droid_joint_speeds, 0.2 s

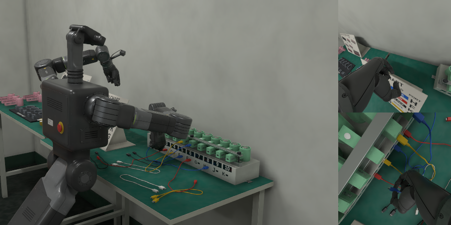R joints 75 11 -85 86 -109 79 -14, 473 93 70, 9 74 -67, 4 -67 -74, 0, tips 16 37 106, 19 54 108, 6 45 62, -11 43 56, -22 42 51. L joints 130 75 -108 105 -104 85 -97, 473 426 322, 14 -26 -96, -65 -75 11, 14, tips 17 -27 107, 17 -67 108, 6 -44 74, -10 -41 66, -22 -39 60. Torso joints 296. Base. Camera -779 -1593 776, 60 76 -25, 78 -62 1

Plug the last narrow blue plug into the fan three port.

[0.23, -0.52, -0.46, -0.13, -0.32, 0.47, 0.02, 1.00, -0.003, -0.015, 0.010, 0.001, 0.008, 0.008, 0.000, 0.000, 0.000, 0.000, 0.000, 0.000, 0.000, 0.000, 0.000, 0.00, 0.00, 0.00, 0.00, 0.00, 0.00, 0.00, 0.86, 0.000, 0.000, 0.000, 0.000, 0.000, 0.000, 0.000, 0.000, 0.000, 0.000, 0.000, 0.000, 0.000, 0.000, 0.000, 0.000, 0.000, 0.000, 0.00]
